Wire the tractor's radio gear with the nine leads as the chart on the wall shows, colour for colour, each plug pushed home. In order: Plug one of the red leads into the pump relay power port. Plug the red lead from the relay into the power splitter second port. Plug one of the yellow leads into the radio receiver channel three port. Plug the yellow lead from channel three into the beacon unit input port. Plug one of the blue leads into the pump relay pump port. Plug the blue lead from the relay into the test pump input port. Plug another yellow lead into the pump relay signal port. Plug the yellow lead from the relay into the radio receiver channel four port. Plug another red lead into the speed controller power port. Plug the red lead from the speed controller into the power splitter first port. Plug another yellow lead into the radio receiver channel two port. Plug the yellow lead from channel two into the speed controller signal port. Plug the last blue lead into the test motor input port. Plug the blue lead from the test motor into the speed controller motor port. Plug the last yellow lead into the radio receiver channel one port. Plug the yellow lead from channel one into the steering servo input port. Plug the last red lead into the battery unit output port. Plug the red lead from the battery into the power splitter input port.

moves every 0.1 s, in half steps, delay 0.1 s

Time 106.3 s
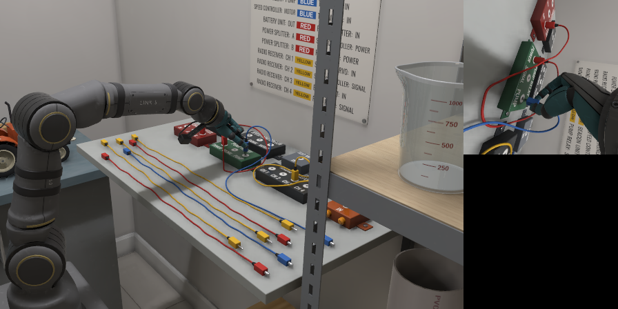C522 R506608535571571496505500600002t514528604i514548605m506538553e417567457

Rm500500501
Ri501494498
R500498500502500499500t501509497i502491497
R498500501502500496500t501512496i502489496
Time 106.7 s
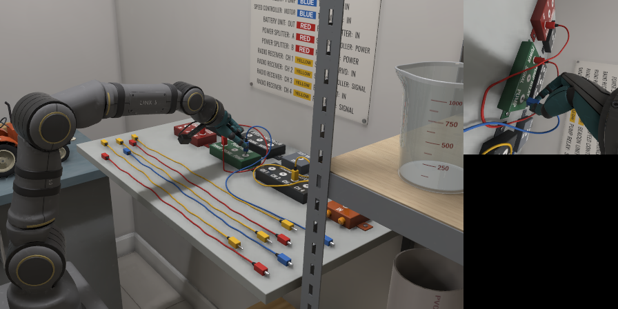C522 R506608535571570496505500600003t514528604i513548605m506538554e417567457

R498500501501500494500t501513496i502488496m500500499
R498504501t501512496
R500506500501500497500
R502510499
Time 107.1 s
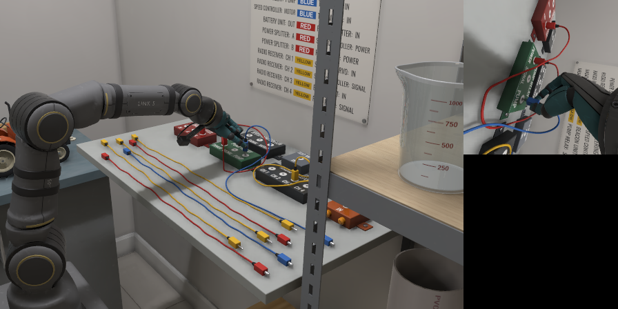C522 R506608535573569497505499600002t514529604i514548606m506538553e416567457

R502510499
R502508499
Rt501513496i502486495
Rt502515494i503483493
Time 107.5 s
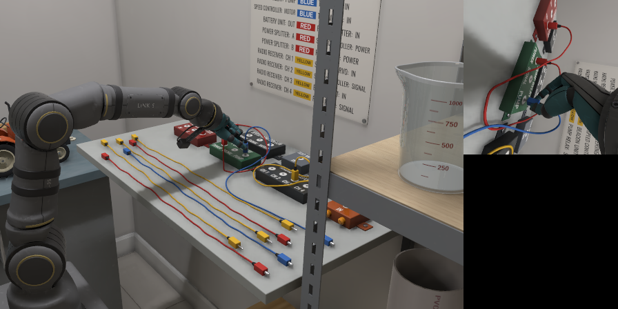C522 R506609535573568497505499600001t513529604i513548606m506538553e416567457

Rt502518493i503481491
Rt503520492i504478490
Rt503522490i502476487
Rt503524489i502474486
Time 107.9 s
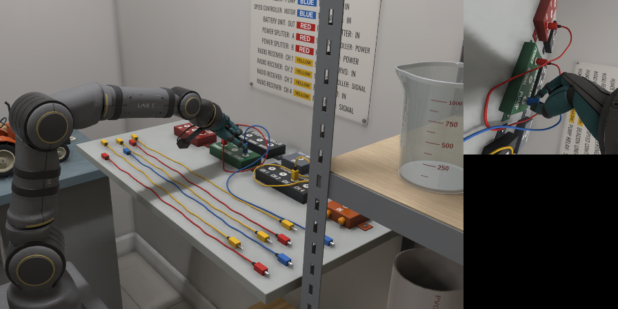C522 R506609535573568497505499600001t513530604i514548606m506538553e416567457

Rt504525489
R503504498i505475487
R505508497
R507514496
